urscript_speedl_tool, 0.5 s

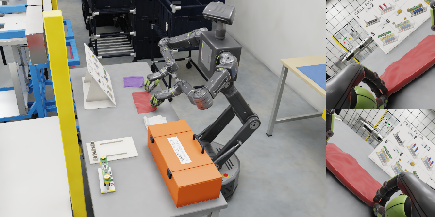R -53 1230 2075, -34 93 -14, -86 -37 -36, 0, tips 16 42 122, 23 56 125, 6 55 124, -10 41 60, -22 41 53. L -9 1227 1886, -36 93 -2, 93 36 7, 1, tips 16 -42 122, 23 -58 124, 6 -57 124, -10 -42 59, -22 -41 54. Base. Camera 1257, 2 55 83, 100 -3 0

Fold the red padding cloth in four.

speedl(in_tool([0.002, -0.010, -0.007, 0.00, 0.00, 0.00]), a=5) # right
rq_move(170) # right
set_thumb([-0.001, -0.021, 0.002]) # right
set_index([0.000, 0.017, 0.002]) # right
set_middle([0.000, 0.021, 0.002]) # right
set_ring([0.000, 0.000, 0.001]) # right
set_little([-0.001, 0.000, 0.007]) # right
speedl(in_tool([0.002, 0.009, -0.008, 0.00, 0.00, 0.00]), a=5) # left
rq_move(167) # left
set_thumb([0.000, 0.022, 0.000]) # left
set_index([0.002, -0.021, 0.000]) # left
set_middle([-0.001, -0.022, 0.000]) # left
set_ring([0.000, 0.003, 0.008]) # left
set_little([-0.001, 0.000, 0.002]) # left
set_base([0.000, 0.000, 0.000])
